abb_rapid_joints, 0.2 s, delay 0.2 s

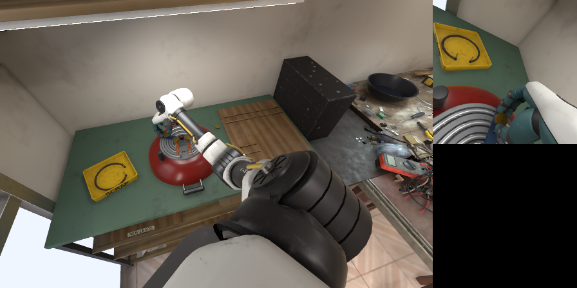R joints 28 23 81 38 -77 -28, 563 -344 130, 0 -1 -100, 90 43 -1, 16, tips 14 31 124, 25 62 125, 6 63 125, -10 40 60, -21 39 54. Torso joints 455. Base. Head -51 51. Camera 39 -64 732, 40 -49 -78, -78 -63 0
MoveAbsJ [27.7,22.5,81.0,37.9,-76.8,-28.3], vmax, fine, tool0;
g_MoveTo 16.0;
Set_thumb [14.4,31.4,124.1];
Set_index [24.6,62.2,125.4];
Set_middle [6.0,62.7,124.9];
Set_ring [-9.6,40.1,60.1];
Set_little [-20.9,39.4,54.3];
Set_torso [455.0];
Set_base [0.0,0.0,0.0];
Set_head [-51.0,50.9];

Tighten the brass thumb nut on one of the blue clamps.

MoveAbsJ [24.5,10.2,84.0,-5.0,-74.8,23.0], vmax, fine, tool0;
g_MoveTo 1.1;
Set_thumb [16.3,43.6,120.9];
Set_index [22.9,54.5,123.2];
Set_middle [5.8,56.8,122.6];
Set_ring [-9.7,40.7,57.5];
Set_little [-21.0,40.5,52.0];
Set_base [-0.1,0.0,0.0];
